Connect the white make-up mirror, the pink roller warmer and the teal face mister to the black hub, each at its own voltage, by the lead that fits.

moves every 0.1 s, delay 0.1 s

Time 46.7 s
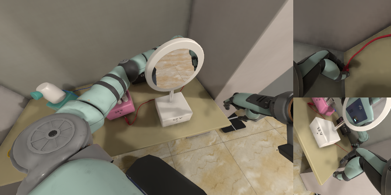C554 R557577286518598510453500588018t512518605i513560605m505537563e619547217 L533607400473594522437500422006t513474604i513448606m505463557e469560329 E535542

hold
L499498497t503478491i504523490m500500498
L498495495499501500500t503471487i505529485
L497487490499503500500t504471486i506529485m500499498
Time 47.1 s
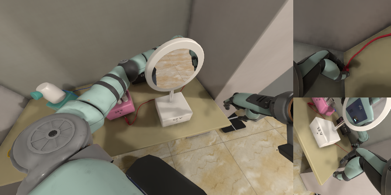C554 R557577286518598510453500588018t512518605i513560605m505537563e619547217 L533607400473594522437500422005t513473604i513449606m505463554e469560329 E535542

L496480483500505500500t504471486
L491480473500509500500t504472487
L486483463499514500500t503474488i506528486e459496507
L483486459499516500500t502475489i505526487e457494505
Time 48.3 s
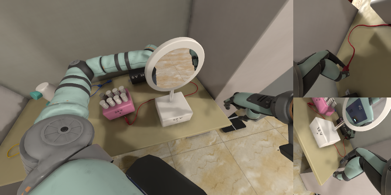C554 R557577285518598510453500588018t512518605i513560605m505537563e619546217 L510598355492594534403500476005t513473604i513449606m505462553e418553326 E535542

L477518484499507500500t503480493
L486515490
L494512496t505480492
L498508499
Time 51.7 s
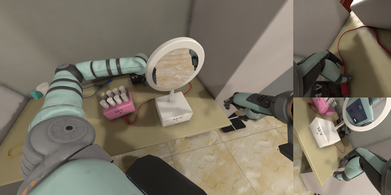C554 R557577286518598510453500588018t512518605i513560605m505537563e619547218 L503607353495598517403500474021t512483605i511436606m506464562e412553324 E535542

Li497497500
Li498498500
Lt500497500i498499500
Lt501496499i499500499
L499502501500497500500i499501500
L498501501500494500500t501495499i499502500
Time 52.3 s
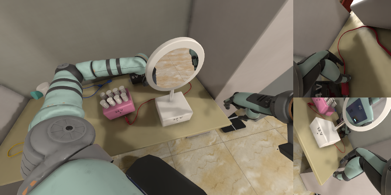C554 R557577286518598510453500588018t512518605i513560605m505537563e619547218 L503607354495598517404500473021t512483605i511435605m506464562e412553324 E535542

L498500501500489500500
L497500502500485500500t500499500i500503500
L496500502500482500500t500501500i500504499
L496499501500481501500t499502500i500504499
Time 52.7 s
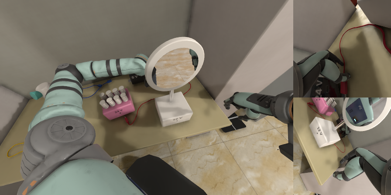C554 R557577286518598510453500588018t512518605i513560605m505537563e619546217 L502606354493599515410500456016t513479604i511437606m506464562e412553323 E535542

L497499502500481501500i500504499
L497498502501481500500i500503500
L496498501501482500500i500502500
L495498501500482500500
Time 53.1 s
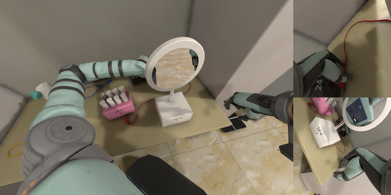C554 R557576285518598510453500588018t512518605i513560605m505537563e619546217 L500606355488599513427500432016t512481604i512441605m506464562e415555324 E535542

L494499501500481501500i501500500
L493499500500482501500
L493498500500483500500i500499500
L492499501501484500500
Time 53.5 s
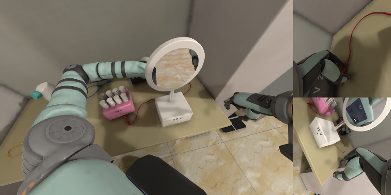C554 R557576285518598510453500588018t512518605i513560605m505537563e619546217 L498606356485599508448499414016t512481604i513441605m506464562e417556326 E535542

L491499501501487500500
L489500501500491500500
L491501501500495500500
L495502500500498501500t500500501
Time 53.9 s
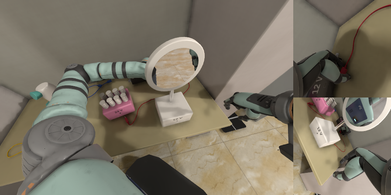C554 R557577285518598510453500588018t512518605i513560605m505537563e619546217 L493607356484599506464500407016t512481604i512440605m506464562e417555325 E535542

L498502500499499501500
Lt500501501i500500501
L499503500500500500500
Lt500502500m499499501
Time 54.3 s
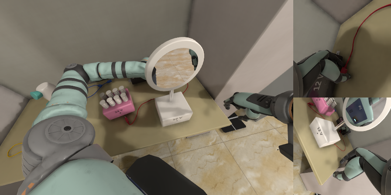C554 R557577286518598510453500588018t512518605i513560605m505537563e619546218 L493607357484598506466500406015t513480605i512441605m506464562e417555326 E535542

hold
L499502499t500503500i500498500
L500501498t500510500i500491500
L501499496499499500500t501517500i501484500
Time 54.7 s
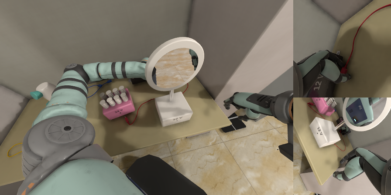C554 R557577286518598510453500588018t512518605i513560605m505537563e619546218 L493607357484598506466500406017t513482604i513441605m505463562e417555326 E535542

L502498495499497500500t501522499i501477499
L502498496500496500500t500512499i501480498
L501498496500495500500t500503500i501486498m501500500
L501497496500494500500t499498500
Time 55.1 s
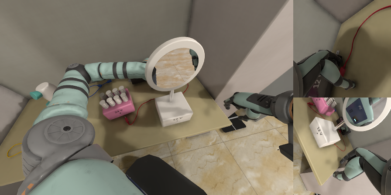C554 R557576285518598510453500588018t512518605i513560605m505537563e619546217 L494606355484599505470500404046t513501604i514422605m505463563e419556326 E535542

L501497497500493500500i499492498
L501498498500493500500t500498500
L501498498501492500500i498497498
L500498497501492500500i498498499
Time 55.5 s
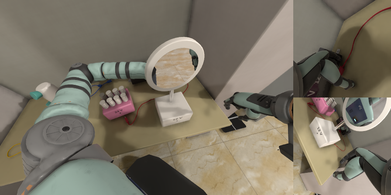C554 R557577285518598510453500588018t512518605i513560605m505537563e619546217 L494606353483599503482500402046t513498604i514417604m506463563e422556328 E535542

L500498498500493500500i497500499
L500499498500494501500i498501500
Li499502500
Li500504501
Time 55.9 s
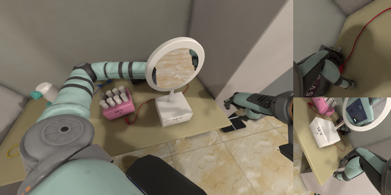C554 R557577285518598510453500588018t512518605i513560605m505537563e619546217 L494606353482598502491500400045t513498604i512418604m506463563e425556328 E535542

Li501505501
hold
hold
hold
hold
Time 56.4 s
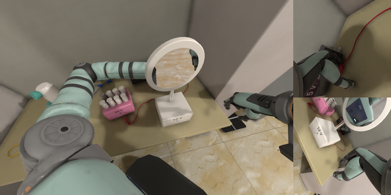C554 R557577285518598510453500588018t512518605i513560605m505537563e619546217 L494606353482598502490500400043t513498604i513423605m506463563e425556328 E535542

L501498499
hold
hold
hold
L495499498500498499500
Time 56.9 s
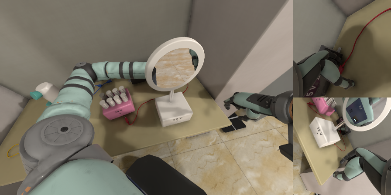C554 R557577285518598510453500588018t512518605i513560605m505537563e619546217 L495606353482598502490500400043t513498604i513423605m506463563e425557328 E535542

L490499497500496499500
L488499497500495500500
L488499498500495500500
hold
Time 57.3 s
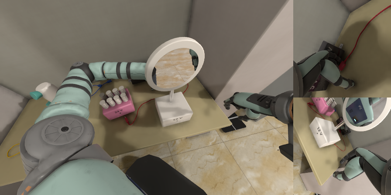C554 R557577285518598510453500588018t512518605i513560605m505537563e619546217 L490607352483599500497500400043t513498604i513423605m506463563e422555327 E535542

L498498499500499500500
hold
hold
Lt500497500i500505500
Lt500492500i500511500
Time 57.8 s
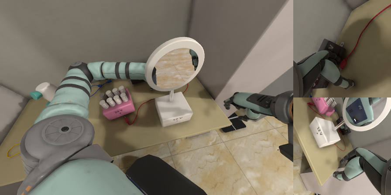C554 R557577285518598510453500588018t512518605i513560605m505537563e619546217 L490606352483599500498500400042t513497604i513424605m506463563e422555327 E535542

L500498500t500488500i500514500
L500498501t500489500i500513500
L500498501t500491500i500505500
L500498502t500492500i500504500
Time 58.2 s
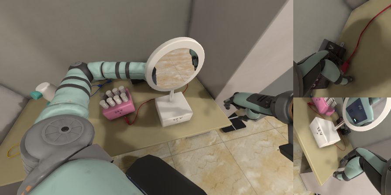C554 R557577285518598510453500588018t512518605i513560605m505537563e619546217 L490606353483599500498500400022t513485604i513439605m506463563e422555327 E535542

L500498502t500501500i500503500
L500498502t501489498i502515497m500501498
L500498502t500497500i500502500m500501500
L500498502t501489498i501508498m500500499
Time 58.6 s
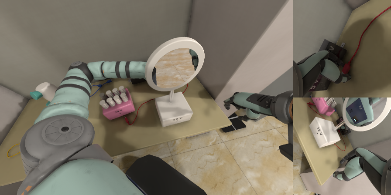C554 R557577285518598510453500588018t512518605i513560605m505537563e619546217 L490606354483599500498500400010t513478604i514447604m506464562e422555327 E535542

Lt499502501i498494502m500500501
Li499495501
Lt499504501i499494501
Li500498500
